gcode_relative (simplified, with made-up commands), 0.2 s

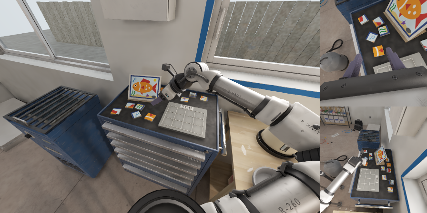R 692 79 1127, 22 64 -74, 94 -34 -1, 61. Base. Camera 254 10 1469, 74 9 -66, 13 -99 0

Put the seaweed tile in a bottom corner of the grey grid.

G91 G1 X23.8 Y28.6 Z-26.3 A1.3 B-0.4 C1.0 S61.0
